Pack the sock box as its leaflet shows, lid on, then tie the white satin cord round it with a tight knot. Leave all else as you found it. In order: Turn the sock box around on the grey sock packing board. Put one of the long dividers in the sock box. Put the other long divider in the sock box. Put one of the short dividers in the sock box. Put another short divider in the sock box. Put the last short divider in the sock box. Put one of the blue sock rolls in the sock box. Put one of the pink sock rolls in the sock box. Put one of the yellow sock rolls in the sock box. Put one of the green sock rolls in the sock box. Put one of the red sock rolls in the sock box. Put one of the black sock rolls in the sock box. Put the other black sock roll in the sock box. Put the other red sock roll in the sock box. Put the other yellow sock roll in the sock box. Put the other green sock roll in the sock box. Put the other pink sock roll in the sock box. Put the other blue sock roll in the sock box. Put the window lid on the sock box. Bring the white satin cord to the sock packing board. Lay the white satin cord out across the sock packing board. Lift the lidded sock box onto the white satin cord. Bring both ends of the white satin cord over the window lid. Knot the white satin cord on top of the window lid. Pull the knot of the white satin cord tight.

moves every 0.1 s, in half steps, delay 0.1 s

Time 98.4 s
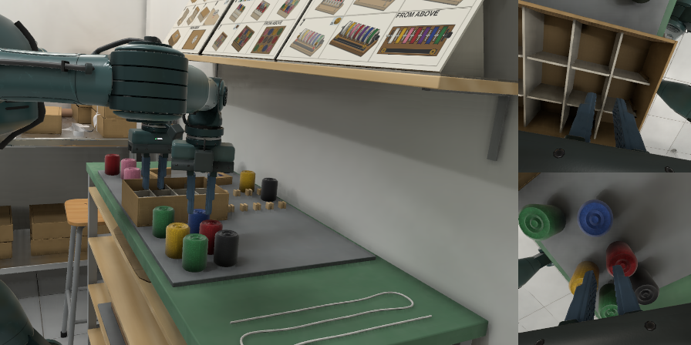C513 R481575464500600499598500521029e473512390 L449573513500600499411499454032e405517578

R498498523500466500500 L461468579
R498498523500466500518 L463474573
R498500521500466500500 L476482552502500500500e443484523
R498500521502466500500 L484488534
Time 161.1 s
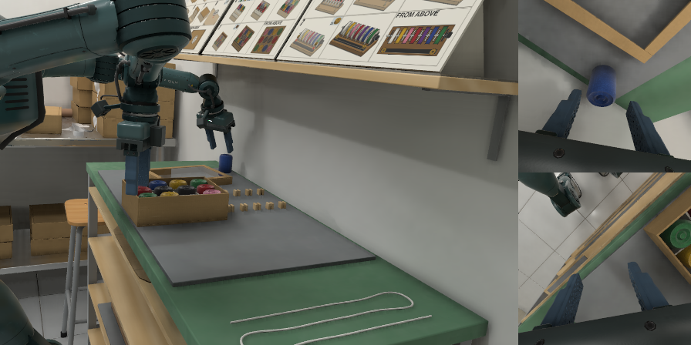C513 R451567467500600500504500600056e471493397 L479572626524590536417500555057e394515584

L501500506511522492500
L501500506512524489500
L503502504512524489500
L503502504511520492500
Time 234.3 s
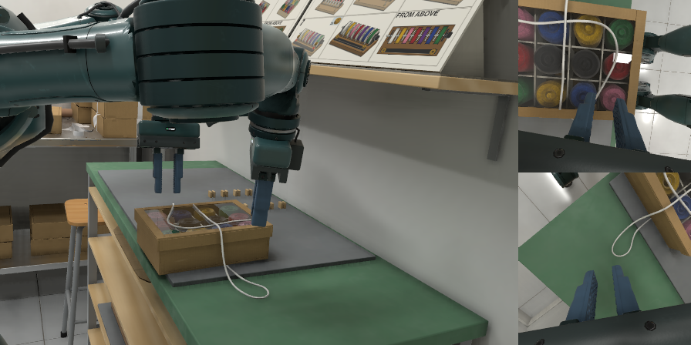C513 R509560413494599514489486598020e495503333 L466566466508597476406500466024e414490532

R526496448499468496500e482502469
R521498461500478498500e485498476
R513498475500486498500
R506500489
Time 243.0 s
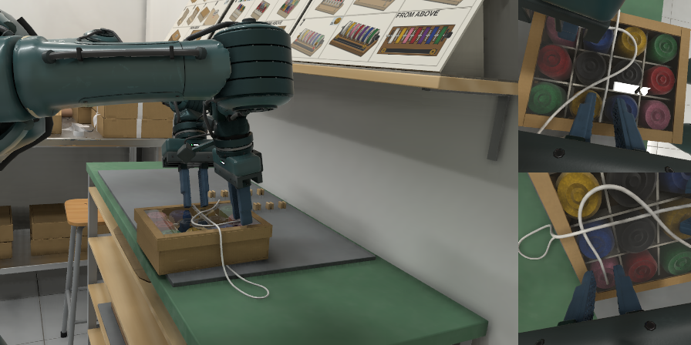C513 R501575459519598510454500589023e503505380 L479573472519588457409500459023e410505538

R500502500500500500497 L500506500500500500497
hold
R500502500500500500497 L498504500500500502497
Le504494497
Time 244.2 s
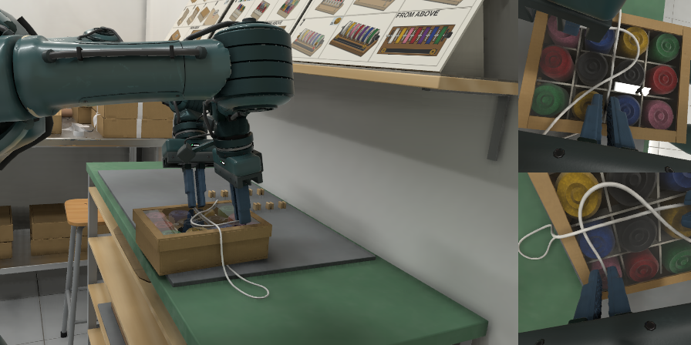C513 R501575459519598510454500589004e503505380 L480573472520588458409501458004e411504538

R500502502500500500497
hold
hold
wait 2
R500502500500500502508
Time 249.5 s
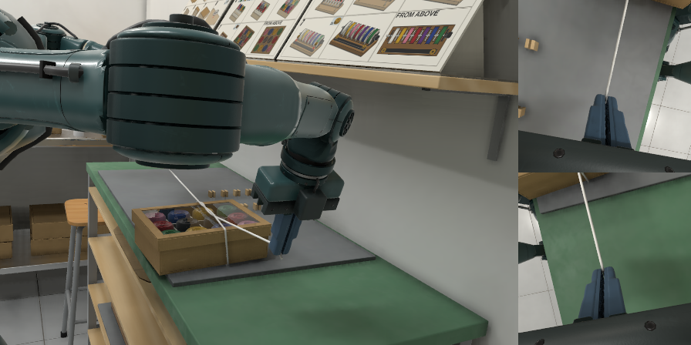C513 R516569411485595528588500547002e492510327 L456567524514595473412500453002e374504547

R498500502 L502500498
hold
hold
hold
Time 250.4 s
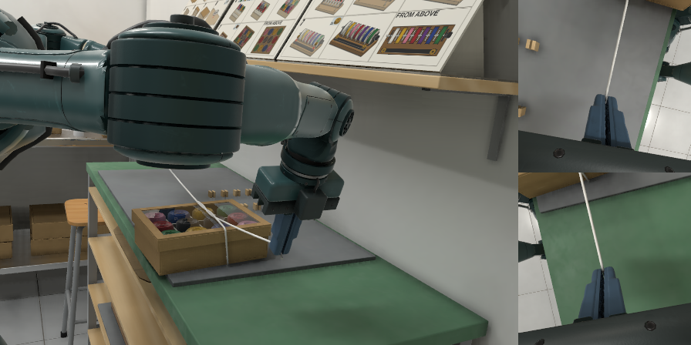C513 R516569412486595526587499549002e493510328 L456565523515595474413500452002e374503547

R497500517493486497500 L521446451507486496500
R497500515495486497500 L526432438509482496500
R498500511497490496500 L529426431508480498500
L531424431508480498500e544446483
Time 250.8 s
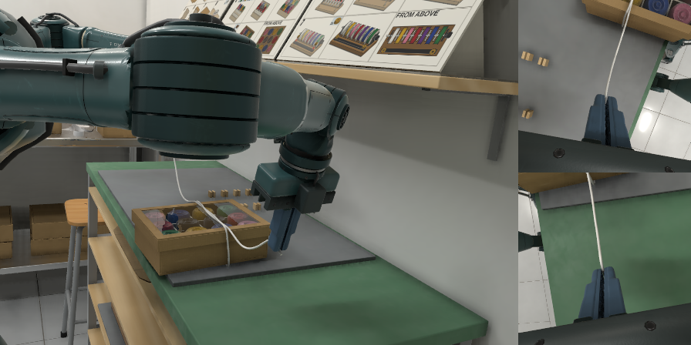C513 R516569415486597522582499557002e495509333 L461551510520596482420506441002e380496546

L531428433509482496500e548440476
R500500500 L535436438511482494500e546444475
L536444444511484492500e545448471
L537448448510484490500
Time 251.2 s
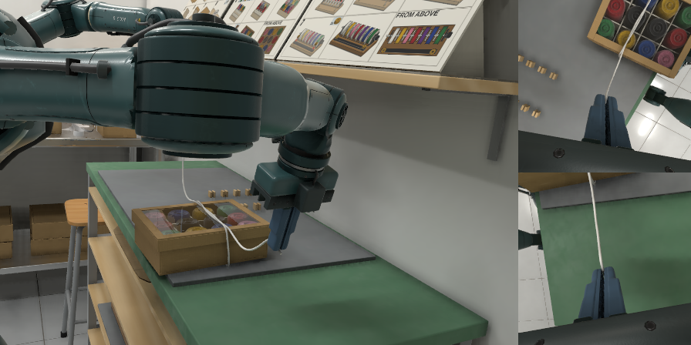C513 R516569415486597521582499558002e495509333 L468537497526596492428514432002e390484540

L539450449510484490500
L543454451512484489500
L548462456512480489500
L554484473508474490500
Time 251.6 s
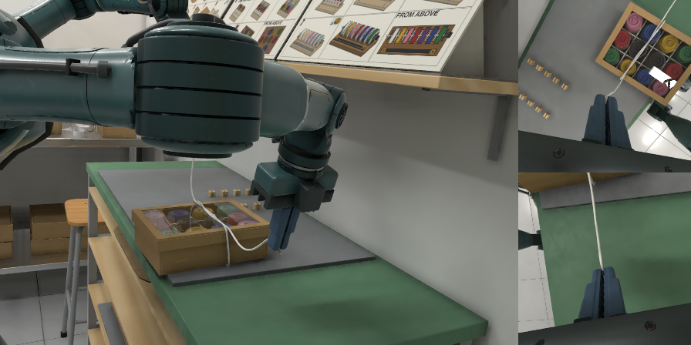C513 R516569415486597521582499558002e495509333 L477528486533594504439525424002e400474531

L560506492502470487500
L560528504499466486500
L558538505497466486500e543498471
L551538492494466489500
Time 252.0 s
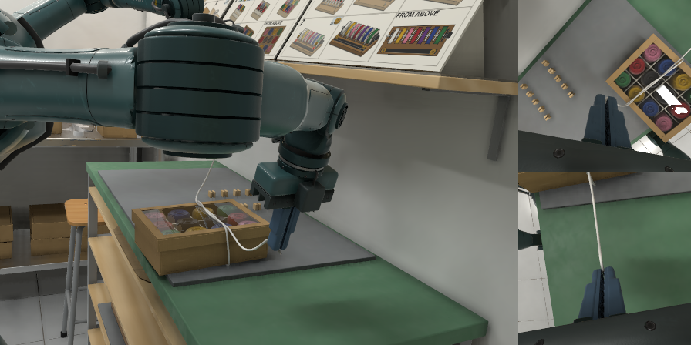C513 R516569415486597521582499558002e495509333 L488531486538591513459529414002e408473526

L543536481490466492500
L538536474488466490500
L537536468487466488500
L532536465487466488500
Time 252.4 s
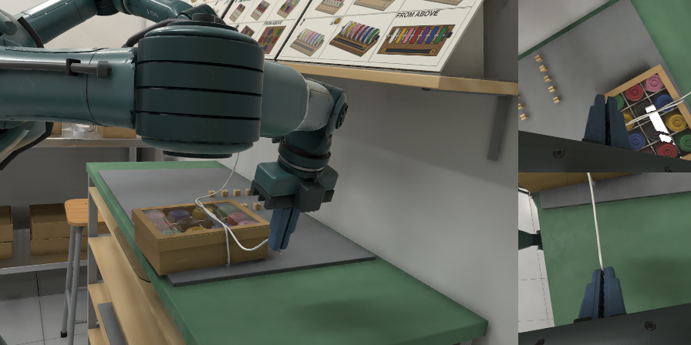C513 R516569415486597521582499558002e495509333 L499540480542589516487523404002e419474518

L527538462487468488500
L518540458484468493500
L508542456482468502500
L499542453481468508500
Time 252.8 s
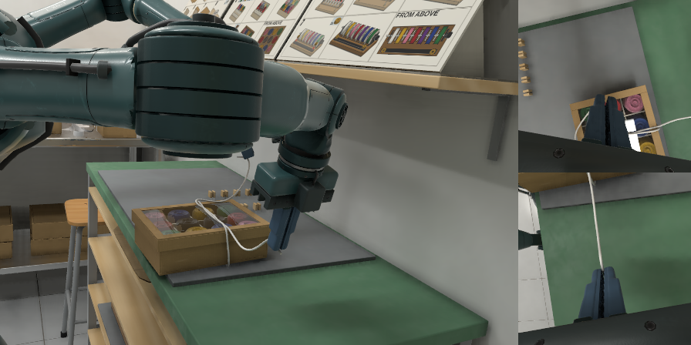C513 R516569415486597521582499558002e495509333 L503547473542589516509514401002e426476513

L495544452482470510500
L489544455483470507500
L484544458483470507500
L475542464488474511500
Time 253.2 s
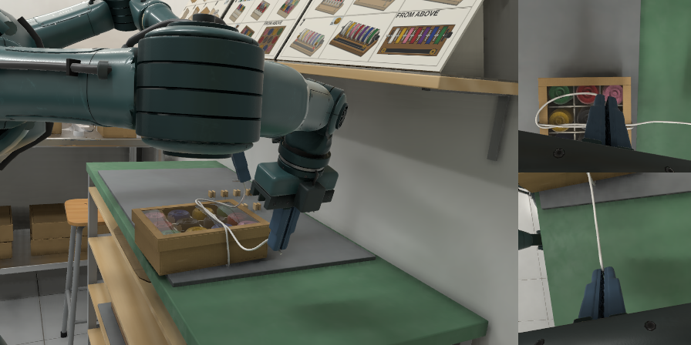C513 R516569415486597521582499558002e495509333 L501557463533593513531502405002e433481508

L466540472491480516500
L461538477491482518500e512512489
L461536479491482516500
L464532483494486511500
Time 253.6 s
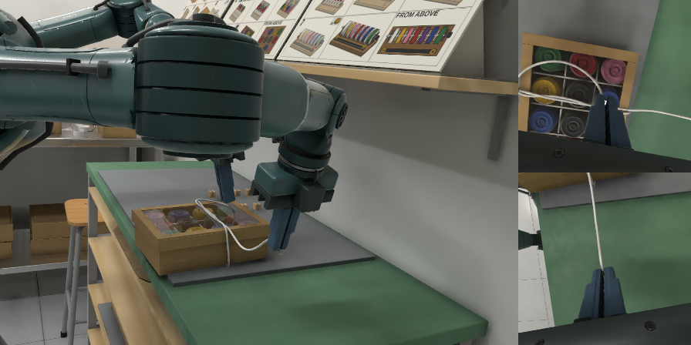C513 R516569415486597521582499558002e495509333 L494565457521597510546499411002e437484505

L469526486498492509500
L475520489
L480516492498500502516
L489510496
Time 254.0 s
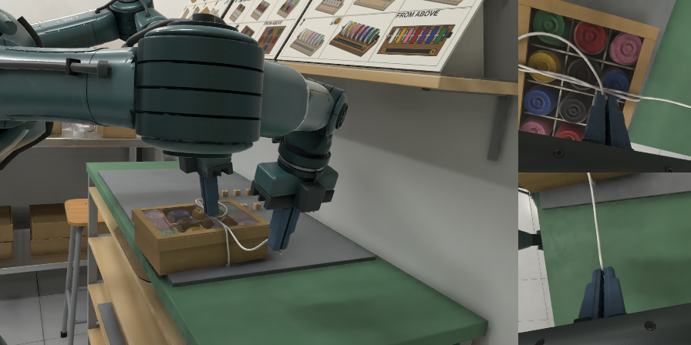C513 R516569415486597521582499558002e495509333 L488571454515598509550500414003e438486504

hold
hold
hold
hold
R497492505500496498500 L500488500
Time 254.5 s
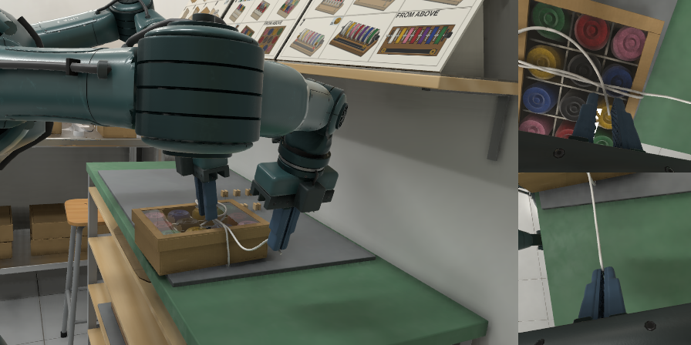C513 R516569415486597521582499558002e495509333 L487571454515599509550500414018e438487504

R494482511501492496500 L500472500
R488466521504484489500 L499448504
R481452528505478485500 L496436513500504500500
R478440535504474481500 L490450531500516498500
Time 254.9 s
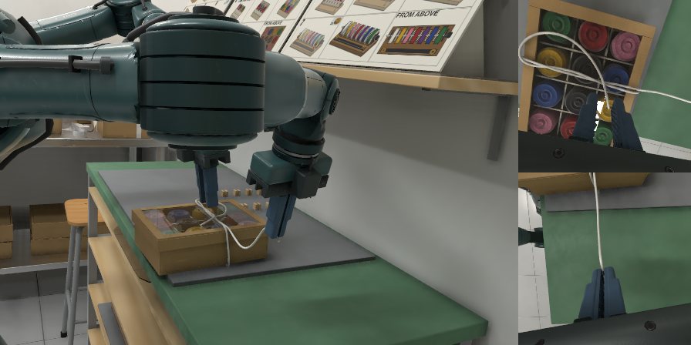C513 R513563419490597522575492566002e496507334 L487562455515598508549500413018e435482506

R477436539506472478500 L485476546500528498500
R476440544506470478500 L480492555500536498500
R476446544506470478500e505468526 L479496559500538498500
R478454543504472479500 L478498562500536498500
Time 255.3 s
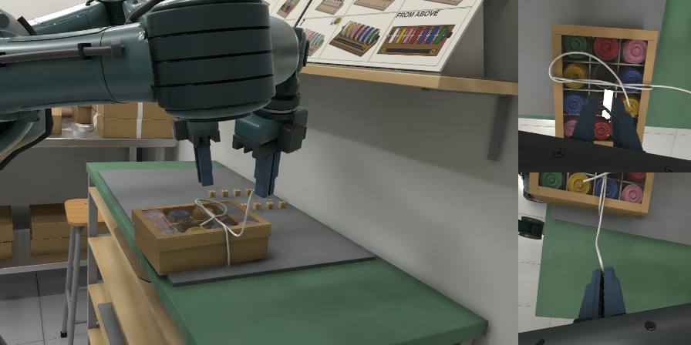C513 R508550428501597525556479580002e497501339 L483558466518598504527499404018e426482518

R480462543502472477500 L478498562500536498500
R482466544501472475500 L479498559500536498500e447510551
R485470546501472475500 L479498559500536498500e444510548
R491478545500472478500 L477498560500536498500
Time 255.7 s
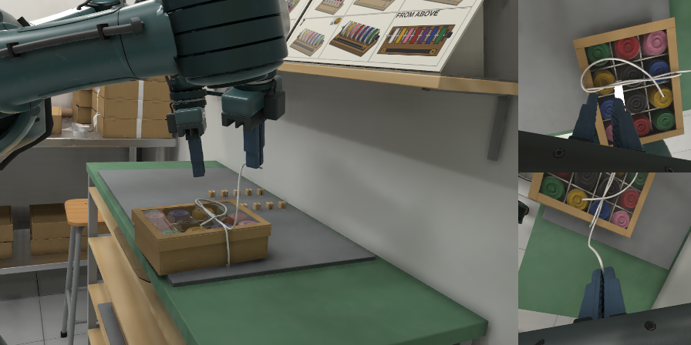C513 R504542437512595528534470589002e498495346 L478558479521598498500498400018e414485530

R498488541498472478500 L478500562500536498500
R505498534495472476500 L478498562500536498500
R510506529493472477500 L477498560500536498500
R513512526492472479500 L477498560500538498500
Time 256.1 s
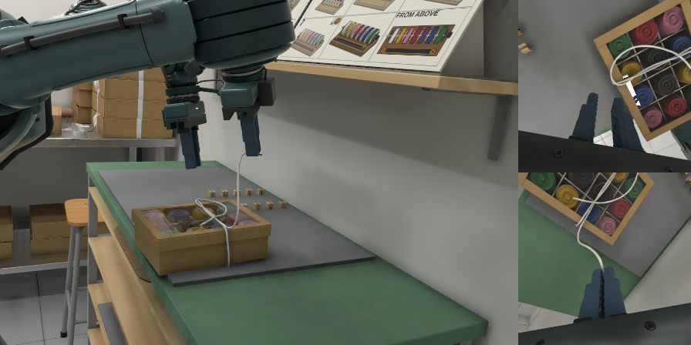C513 R505541445522593528509469595002e500493354 L473557492521597493474498404018e401490539

R515516526490472480500 L477498560500538498500
R515518526489472478500 L480498561499536496500
R513518526492472479500 L477498560499536496500
R507518527491470484500 L477498560500536498500e454514513
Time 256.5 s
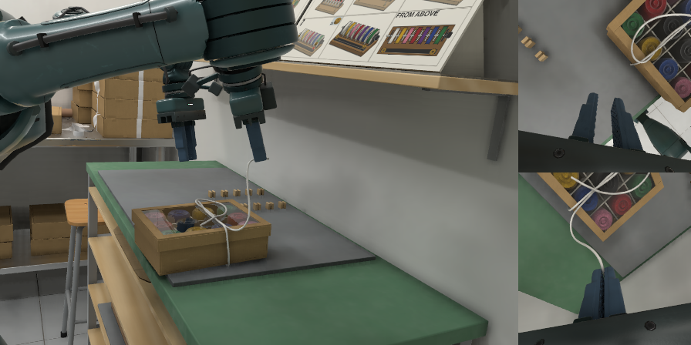C513 R508545451530591527484477596002e501493360 L469557505521597486448499414018e389495544

R502520528489468486500 L477498560502536498500
R496522529488466490500 L479498557502536498500
R494524530488466492500e501498535 L480498553500532498500
R489524529486468493500 L485498540500524500500
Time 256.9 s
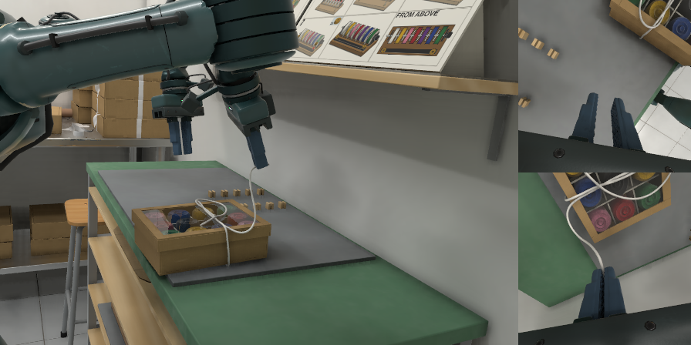C513 R508549456531591527462486592002e501494365 L464556516518597482430500428018e383498546

R487522527486466493500 L491498524500514500500
R485524525486466493500 L496500511500506500500
R485524525488466492500
R483524526489466494500
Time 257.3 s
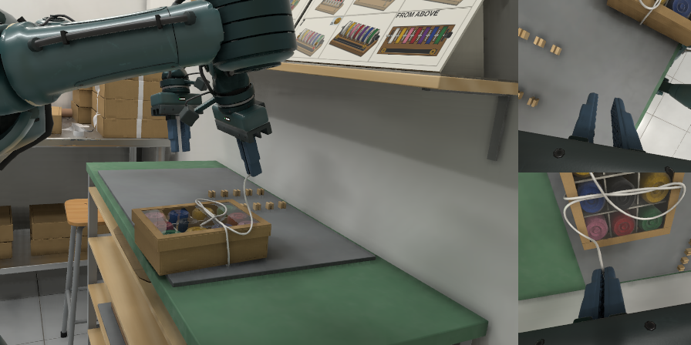C513 R504554463530592525437499578002e501494375 L463556521517597480424500435018e380499546

R482524524487466496500
R478526523485468499500
R476526521486468501500
R473524520486466501500
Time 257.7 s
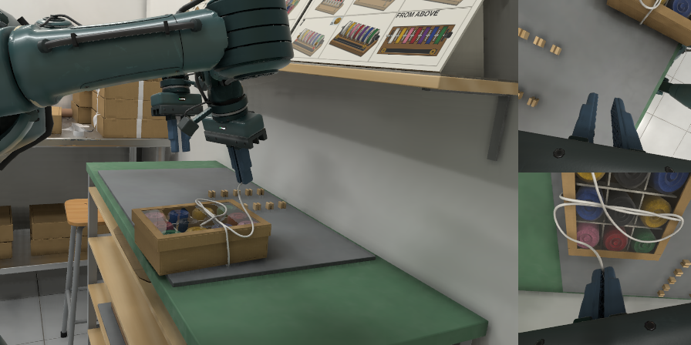C513 R500559467526594522422506563002e501496380 L463556521517597480424500435018e380499546

R473524518486466501500
R473526518484466501500
R473526518484466503500
R473528516487468505500
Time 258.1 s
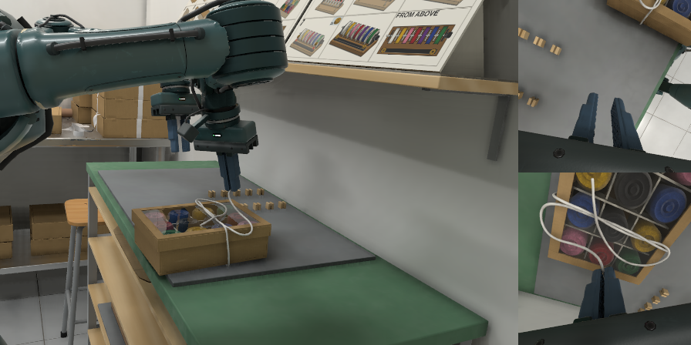C513 R494565471519597517409511540002e500498387 L463556521517597480424500435018e380499546

R476528515489470504500
R480528512491472506500
R482530510493474507500
R485524509497480507500
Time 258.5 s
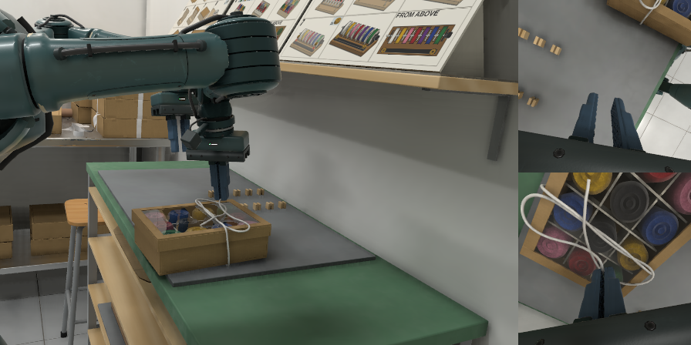C513 R489571474512598513402510518002e499502393 L463556521517597480424500435018e380499546

R491516506497486507515
R496508503499492504513
hold
hold
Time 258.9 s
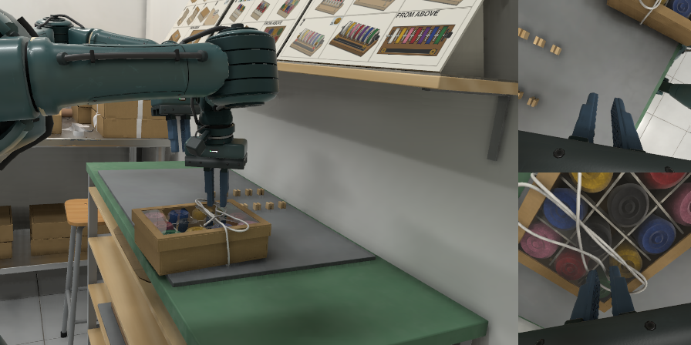C513 R488574475507599512401506508015e499505395 L463556521517597480424500435018e380499546

hold
hold
R500486500
R500470498
R503452493500504500500
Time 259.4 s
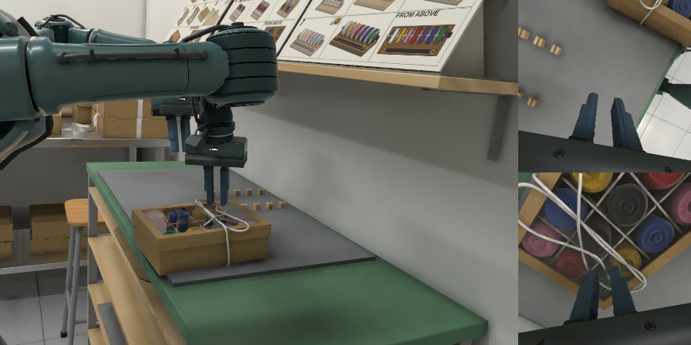C513 R488571475507599512401506508015e499504395 L463556521517597480424500435018e380499546

R506446487500508500500
R506458480500520502500e500470482
R510480478501530504500
R511494473499536506500
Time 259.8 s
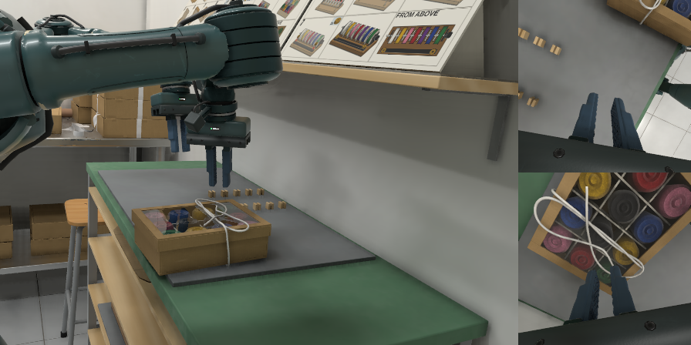C513 R489563471507599512403505522015e499499390 L463556521517597480424500435018e380499546

R512498469499538506500
R514498467499538506500
R512498467499536504500
R512498467499536504500 L507502493500502500500
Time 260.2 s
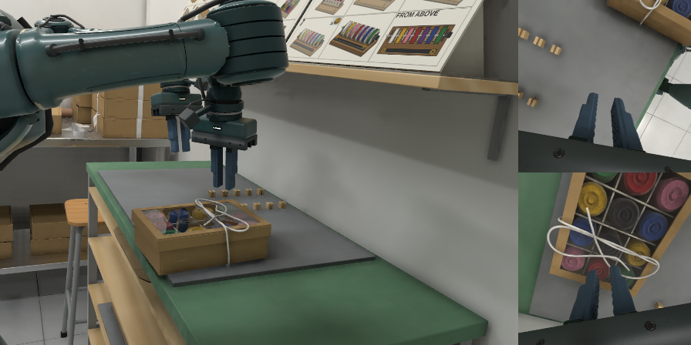C513 R492562464506599509412501548015e501498385 L463556521517597480424500435018e380499546

R512498467501538506500 L515504481500502500503
R514498469501538506500 L527508462500504500500
R514498469499536504500 L539510447500506500500
R514498467499536504500 L550514435500508500500
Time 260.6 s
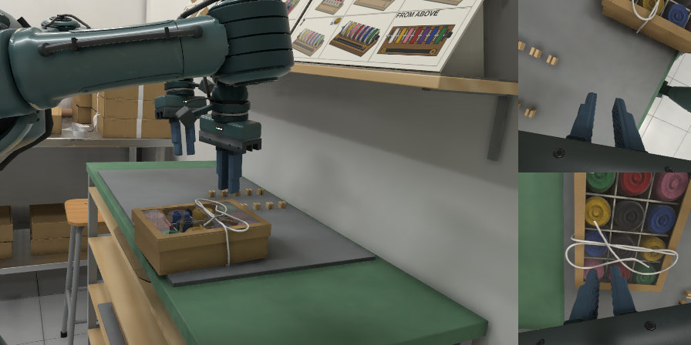C513 R494562458505600508427498568015e502498379 L467557515516597480422500437021e384499546

R514500467499538506500 L557514426500510500503e577486479
R514500467499538506500 L558516421500510500500
R512498469499536506500 L558516421500508498500
R512498469501536504500 L556516422500508498500
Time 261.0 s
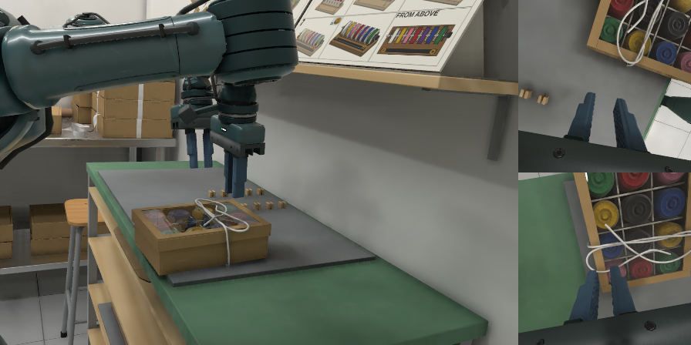C513 R497561451504600507449496586015e502497373 L479560499514597479418500442024e400497541

R512498467501538504503 L556514424500510498500
R514498467499538506500 L551514429500510500500
R514498469499536506500e496494470 L545512438500506500500e559500460
R512498469499536504500e496492470 L532510457500504498500
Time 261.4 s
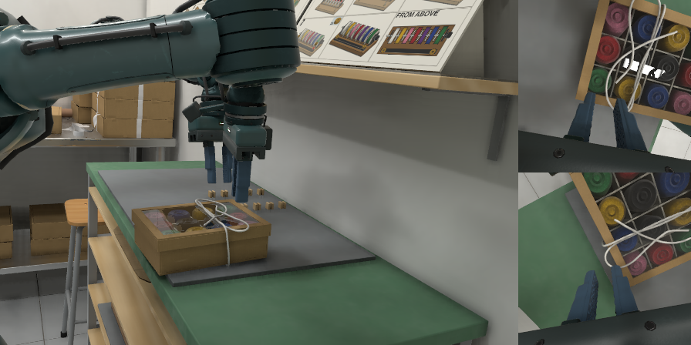C513 R500561444502600506474495597018e502497366 L490564483513597478415500448024e417498533

R510498467501536504500e496496468 L519504474
R512498469501538506500 L508502490
R514498469499538506500
R512498469499536506500 L500500500500502500500
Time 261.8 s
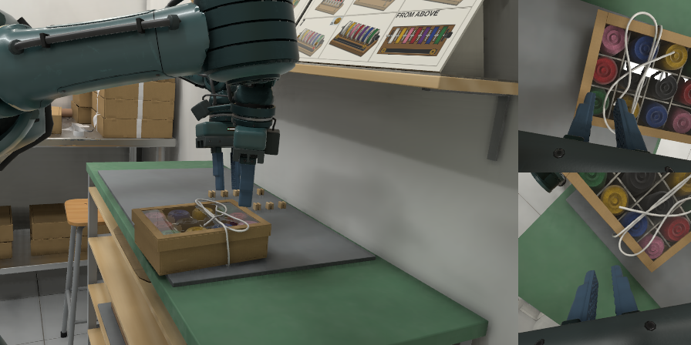C513 R503561437500600506502494600018e501497359 L494565478514597478414500449024e423498528

R512498467499536504500
R512498467499536504500
R514498469501536506500
R512500469501538506500
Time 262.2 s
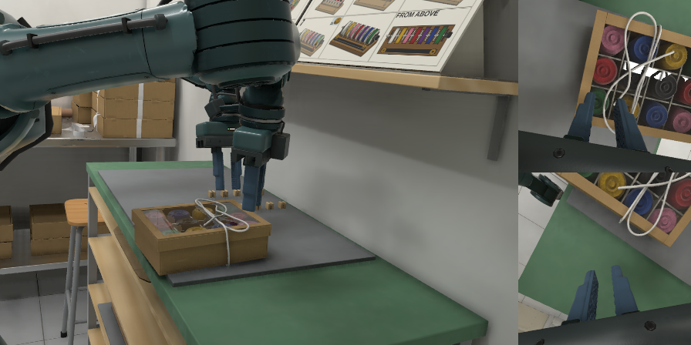C513 R506560430498600507532495594018e500497351 L494565478513597477414500450024e423498528

R512500469499538504500
R512498469499536504500
R514498469501536506500e490496469
R514498469501536506500
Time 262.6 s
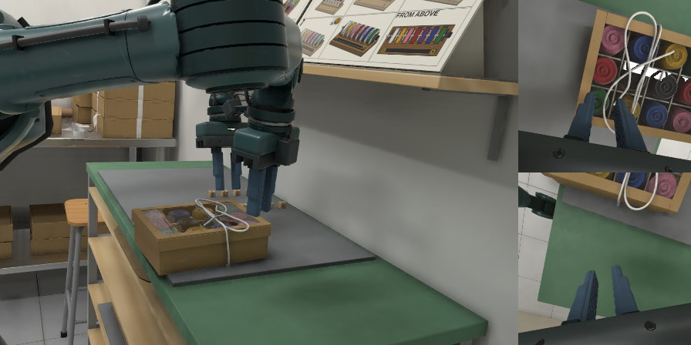C513 R509560423496600508557496582018e498498344 L494565478513597477414500450024e423498528

R512498469499538504500
R512498469499538504500
R514498469499536506500
R514498469499536506500
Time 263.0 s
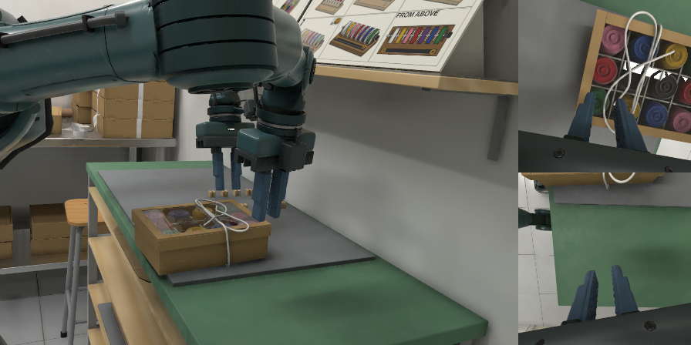C513 R512559416495599509578499563018e496498338 L494565478513597477414500450024e423498528

R512498469501536504500
R512498469501538504500
R514498469499538506500
R514498469499536506500
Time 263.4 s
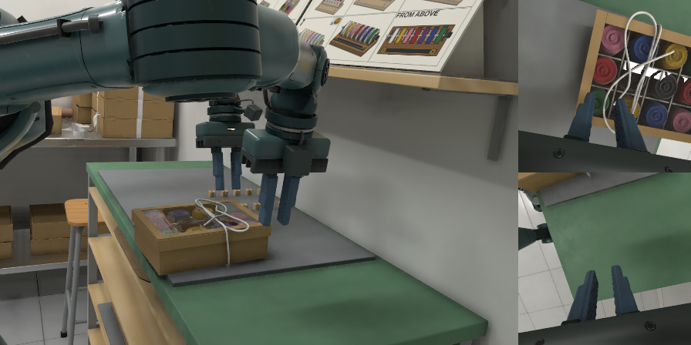C513 R515559409494599510592502538018e493500332 L494565478513597477414500450024e423498528

R513498471501534504500
R508500478501526504500
R505500485500516502500
R503500493498508502500
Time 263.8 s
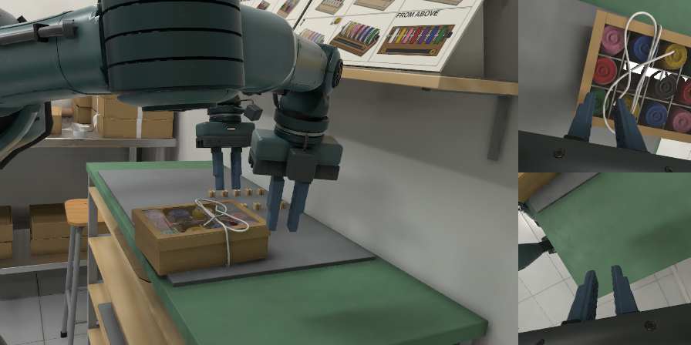C513 R517559404493599512598504520018e491501327 L494565478513597478414500450024e423498528

hold
R500500500500500500500
R500500500
hold
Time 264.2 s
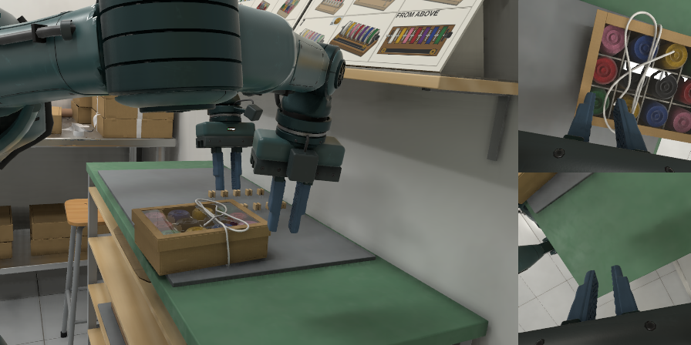C513 R517559404493599512598505518018e491501327 L494565478513597478414500450024e423498528

L502502498500506500500
L501508496500512500497
L502514489500522500500
L504516487500532500497
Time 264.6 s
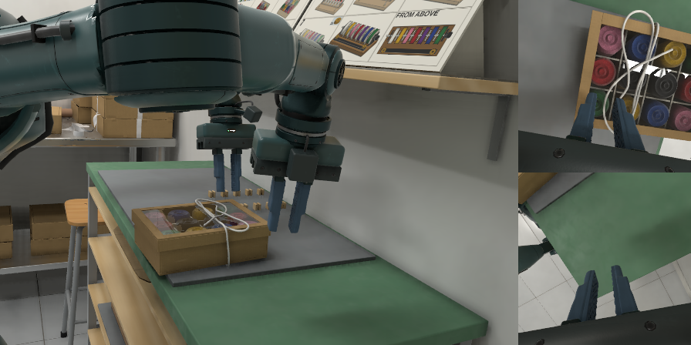C513 R517559404493599512598504518018e491501327 L494566477512597477411500455021e423499528

L503518485500536500500
L502520487500536500500
L500520490500530500500
L502518491500522500500
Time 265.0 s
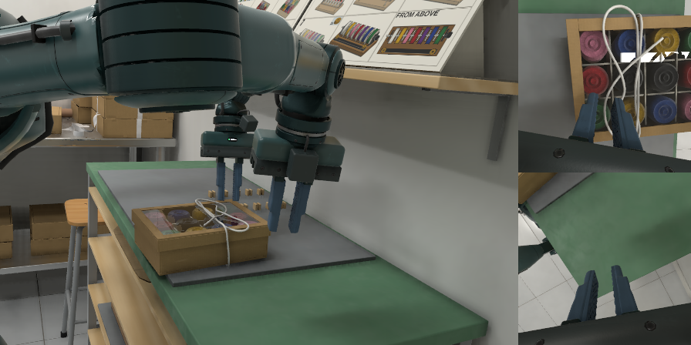C513 R517559404493599512598504518018e491501327 L494570474505597475402500482018e428504525

L501518496
L500518498500504500497
L500512500
hold
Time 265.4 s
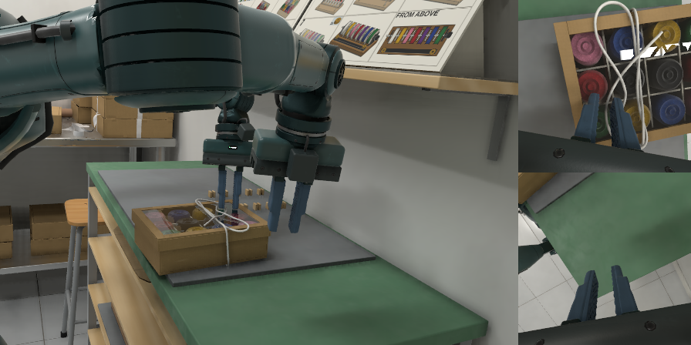C513 R517558404493599512598504519018e491501327 L495573474504597474401500487015e429506524

hold
L498504498500500502497
hold
L496506499500500502497
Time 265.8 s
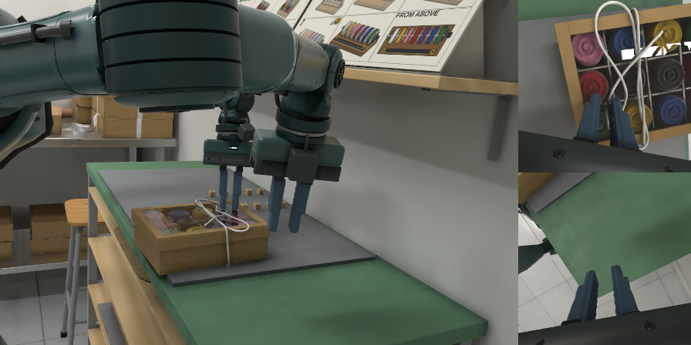C513 R517559404493599512598504519018e491501327 L495573474504597475401500487013e429506524

hold
L496506499500500502497
hold
L496506499500500502497
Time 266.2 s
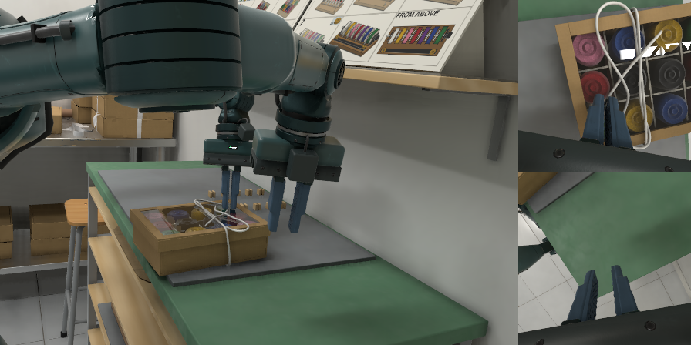C513 R517559404493599512598504518018e491501327 L495573474504597475401501487004e429506524

hold
hold
hold
hold
L496500499500494500508
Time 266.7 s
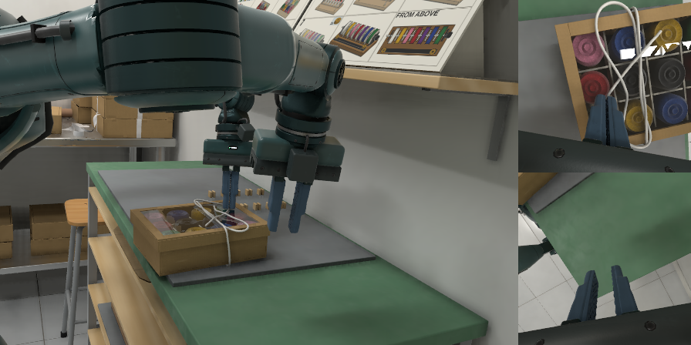C513 R517559404493599512598504518018e491501327 L495573474504597475401501488001e429506524

L494492499500486500500
L494480499502476498500
L493468497503468495500
L491466496503464493500
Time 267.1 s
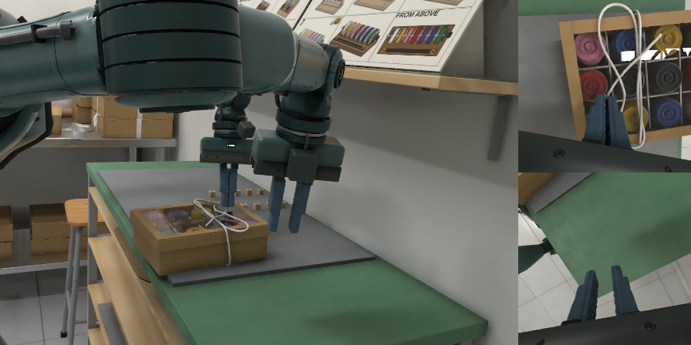C513 R517559404493599512598504518018e491501327 L494570473508597476403502475002e426502526

L489470494501464496500
L487478494500464498500e486466503
L488486492500464502500
L488492492499462504500
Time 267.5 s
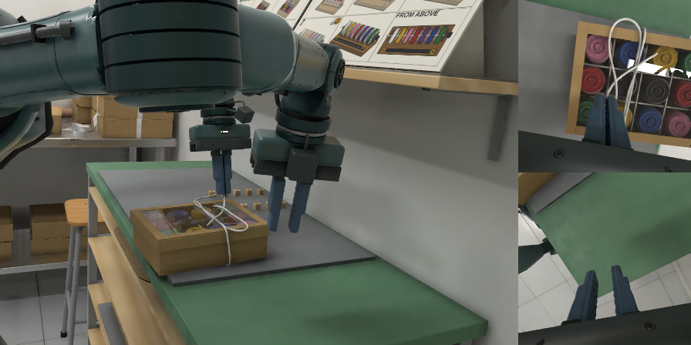C513 R517559404493599512598504518018e491501327 L491565472517597481414505450002e423495527

L488496490499462504500
L486498491499464504500
L486498491497464505500
L486500489497462507500
